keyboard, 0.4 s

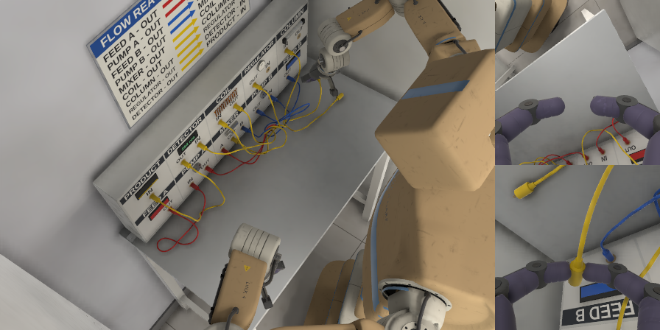R 112 1268 1033, -13 89 43, -96 -1 -28, 7, tips 0 -13 129, 0 11 129. L -76 1158 363, -5 99 13, -94 0 -33, 22, tips 0 20 130, 0 -19 131. Base. Camera 1390, -7 86 50, 100 9 0

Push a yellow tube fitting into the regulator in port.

R> a59 r36 s38 q21 x7 thumb 0 1 -1 index 0 -2 -1
